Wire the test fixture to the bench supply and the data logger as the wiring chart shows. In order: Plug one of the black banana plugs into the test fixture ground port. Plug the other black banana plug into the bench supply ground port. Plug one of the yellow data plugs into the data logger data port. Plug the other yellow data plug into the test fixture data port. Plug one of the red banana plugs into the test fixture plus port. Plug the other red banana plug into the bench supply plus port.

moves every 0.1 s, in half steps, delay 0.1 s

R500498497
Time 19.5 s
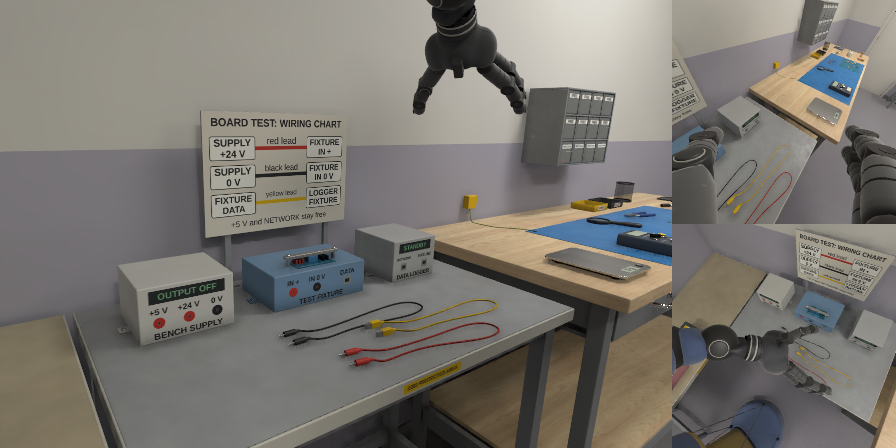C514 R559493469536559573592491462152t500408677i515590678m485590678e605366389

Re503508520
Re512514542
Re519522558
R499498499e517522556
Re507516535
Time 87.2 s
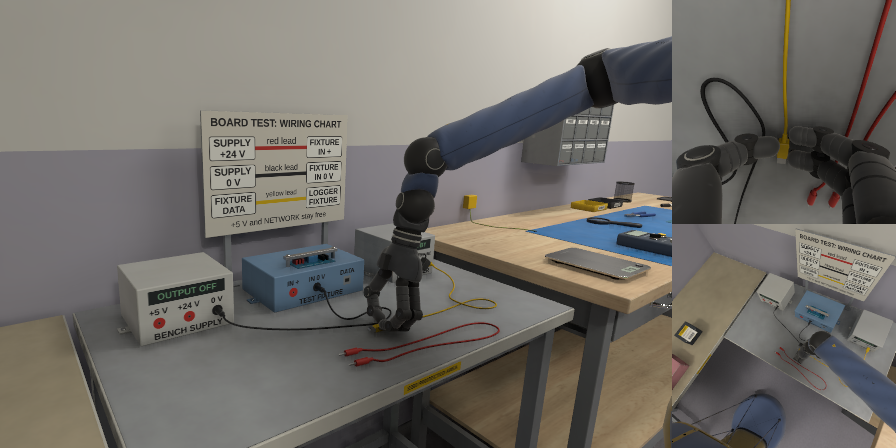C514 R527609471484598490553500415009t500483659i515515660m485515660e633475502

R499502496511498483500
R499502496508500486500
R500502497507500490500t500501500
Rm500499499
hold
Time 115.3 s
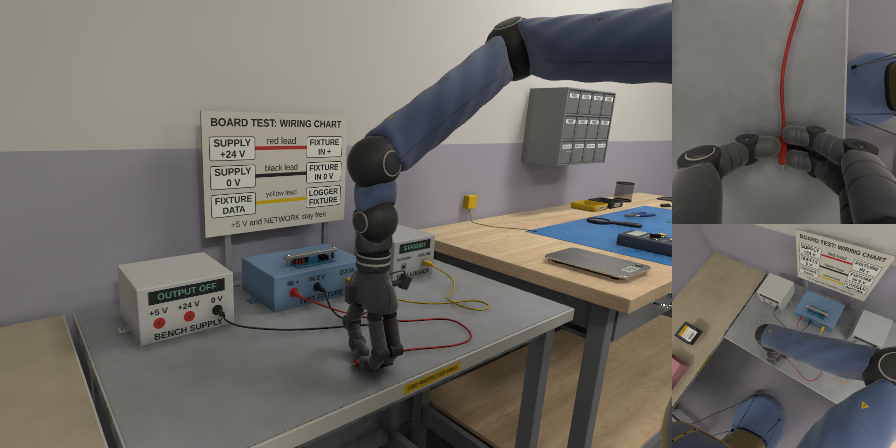C514 R516609438500600500546500411003t500484659i515507660m485513660e588465493

Rt500507496i500494497m500493497
Rt500508496
Rm500492497
Rt500509495i500493496m500492496
Rm500491496
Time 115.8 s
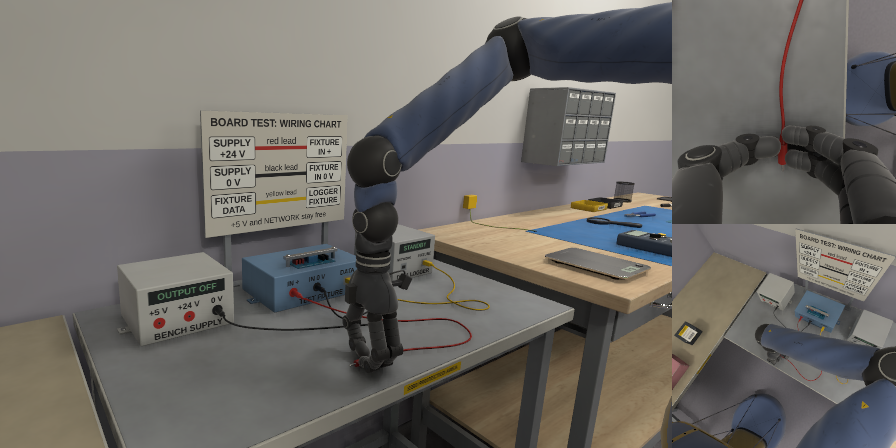C514 R516609438500600500546500411002t500485659i515507660m485512660e588465493

Rt500510495
Rt500510494i500492495m500491495
Rt500511494i500491495m500490495
hold
Rt500512493
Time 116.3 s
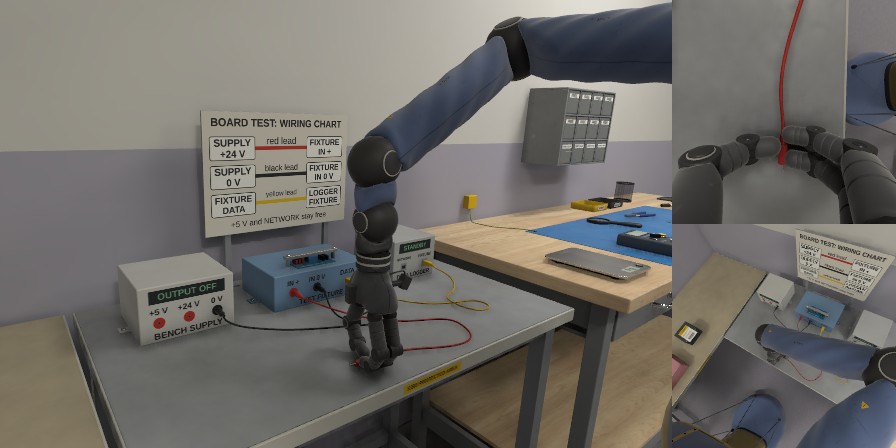C514 R516609438500600500546500411002t500485659i515507661m485512660e588465493

R493482499500502500500i500490494m500489495
R484458499m500489494e499472496
R465444499506514511500t500513492i500489493m500488494e506466497
R442442499513532527500e506478497
R432454500514544537500t500514492i500488493e511496503
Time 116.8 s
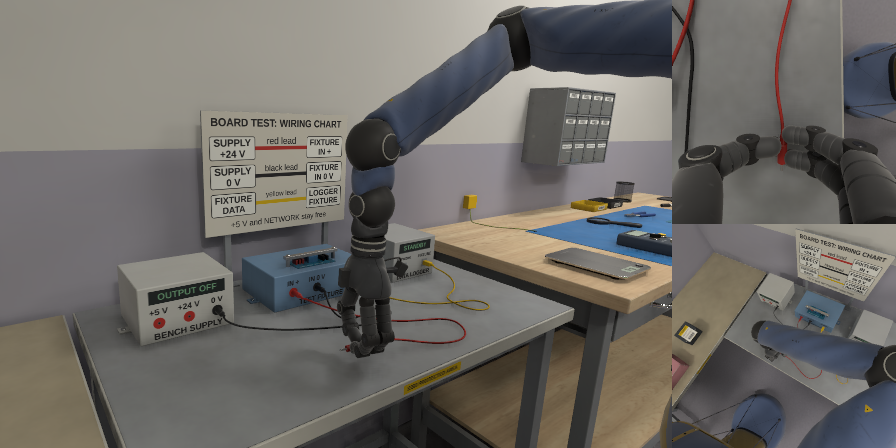C514 R510601438494600503538505408002t500485659i515507661m485512660e588460492

R426464503514546542500t500514491i500488492m500487493
R418476503509548542500t500515491i500487492
R410482503500550540500m500486493
R400486508490552533500t500516490m500486492e476532496
R394490510482556524500i500486491m500485492
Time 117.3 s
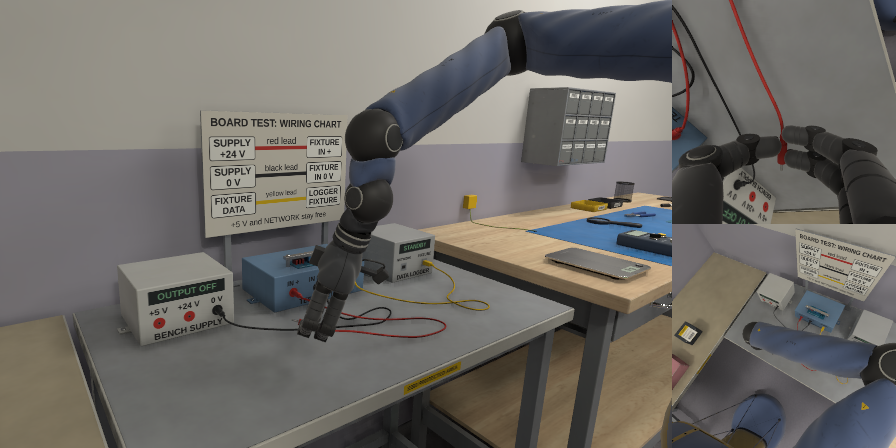C514 R488594439465592518490516402001t500485659i515507661m485512661e586462492

R388494510477556514500
R388500513476556504500t500517489i500485490
R394502516477552489500e409520458
R401506515476548473500t500518488m500484491e391516443
R414506513480542466500e381518430
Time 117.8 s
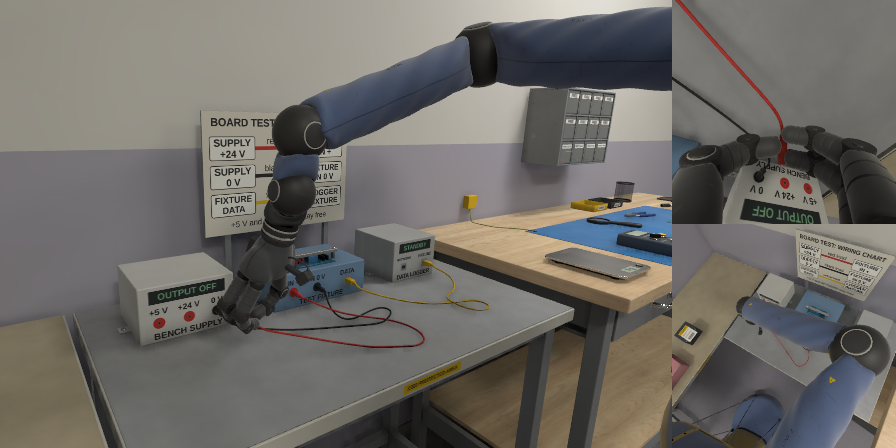C514 R459594443473595515443497418001t500485659i515506661m485511661e569469484

R431508513484536465500t500519487i500484489m500483490e381520421
R438508514489530466500e385518414
R438516517493528473500e386510404
R438520520497524480500e391500397
R452516520500514489500e420496418
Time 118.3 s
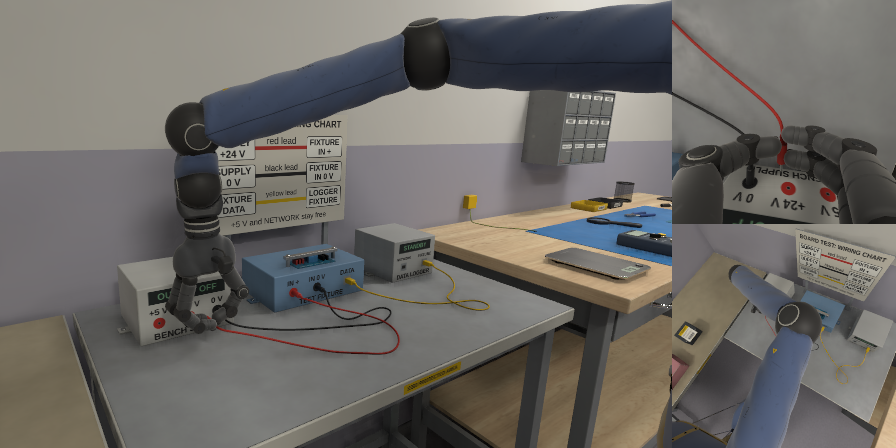C514 R441598448505600506421508439001t500485659i515506661m485511661e539473463

R470512516
R490508510
R499500504
hold
R500498497501500501500
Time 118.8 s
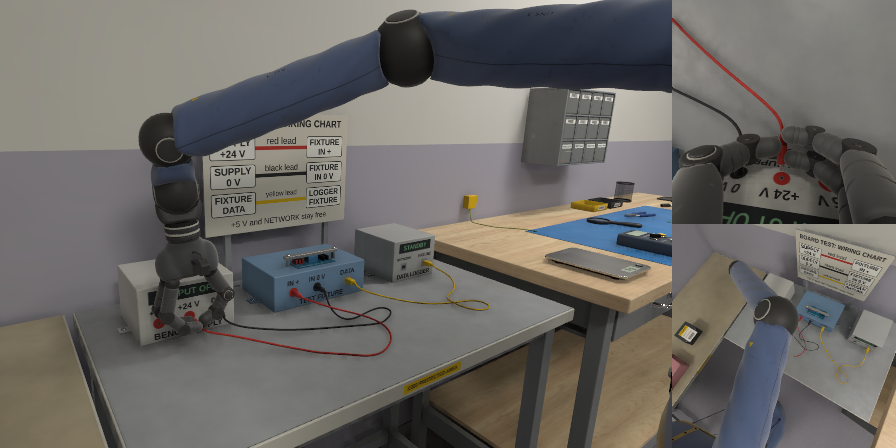C514 R435601451509599506419511442001t500485659i515506661m485511661e529472452

hold
hold
hold
R499496501
R494494506
R492494506
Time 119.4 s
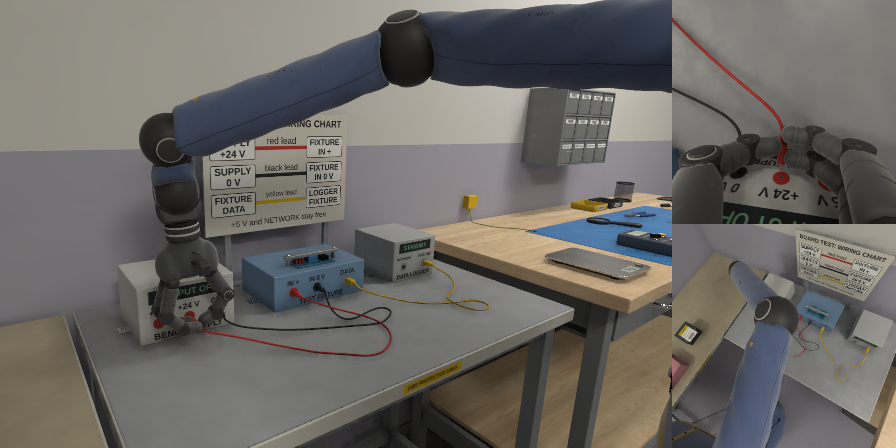C514 R435601451508599506419510442001t500485659i515506661m485511661e529472452

R493496504
R496498504
R496498504
hold
R499498501
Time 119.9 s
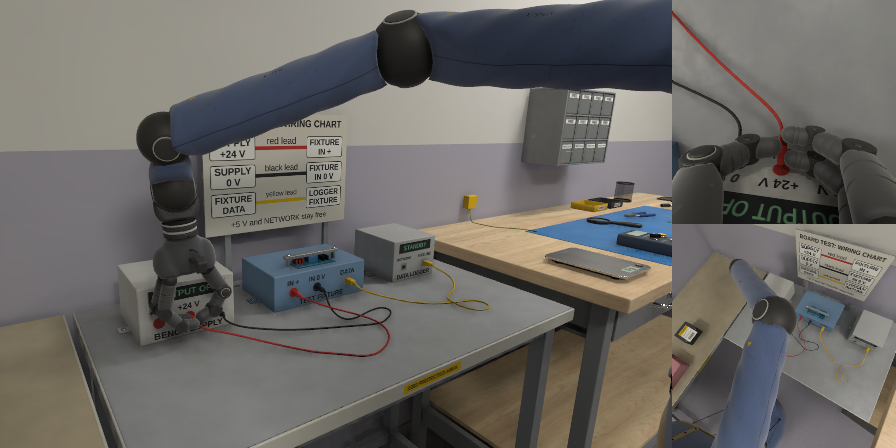C514 R433600453508599506419510442001t500485659i515506661m485511661e528473451

hold
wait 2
R499498504
R496498507
R493498510
R493498510
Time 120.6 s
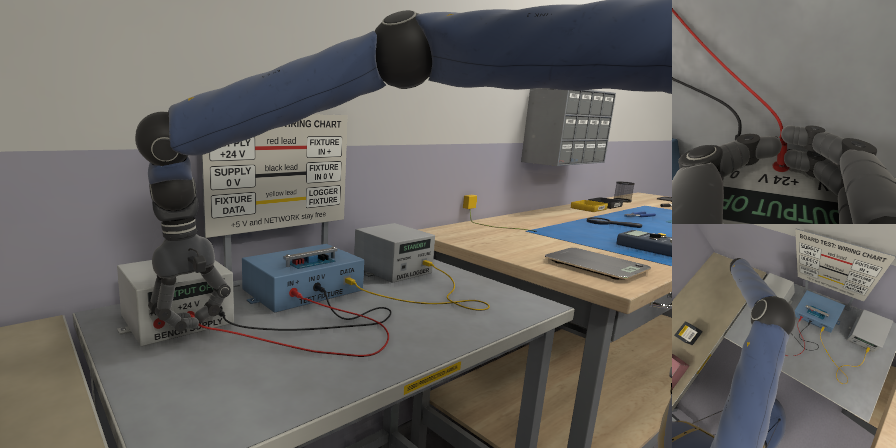C514 R432600454508599506419510442001t500485659i515506661m485511660e527473450

R493498513
R492498514
R490498516
R492498514
R492498514
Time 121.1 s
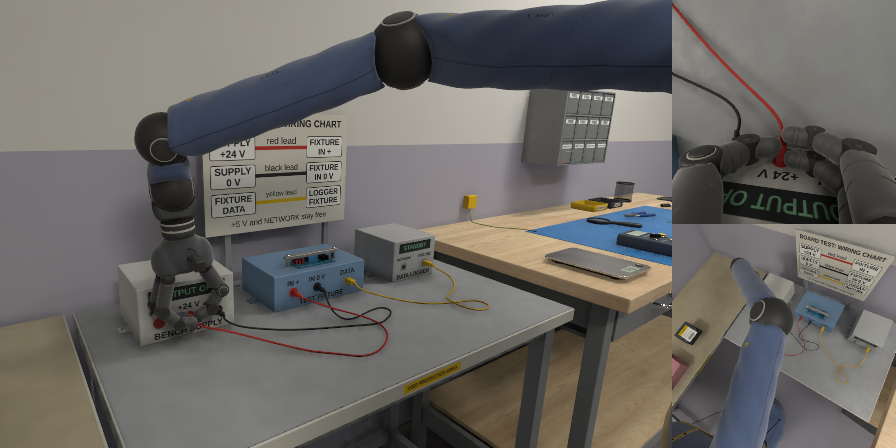C514 R431600455508599507419510442001t500485659i515507661m485511660e526474450

hold
R494496511
R497496506
hold
hold
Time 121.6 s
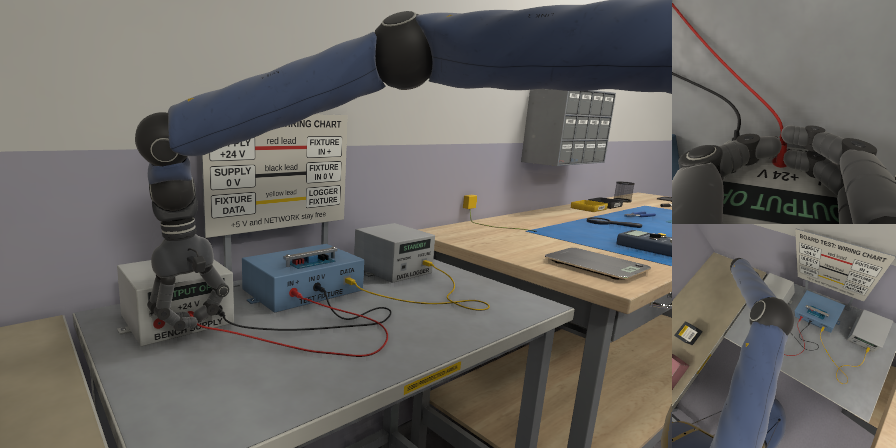C514 R431600455507599507419510442001t500485659i515507661m485511660e527474450

R501496499
R506496494
R506496491
hold
hold
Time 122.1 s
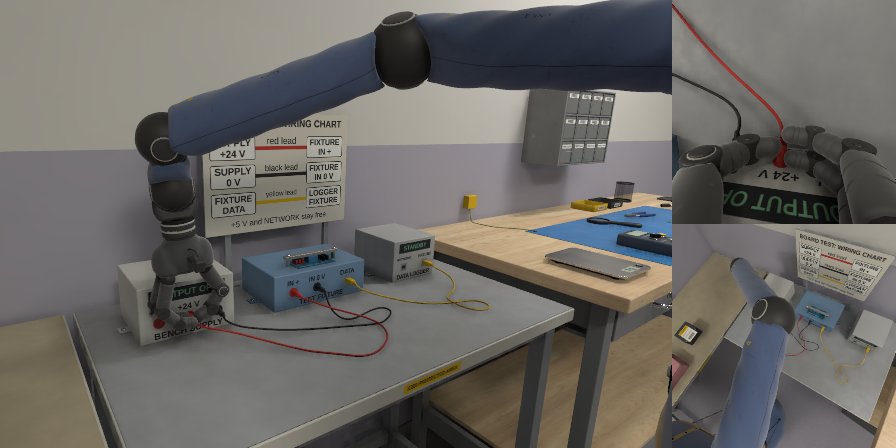C514 R431600455508599507419510442001t500485659i515506661m485511661e527473451

R501494496500500500500
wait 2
R501496496
Rm500483490
Rt500515490i500489492m500488492
Rt500503496i500503497m500500497
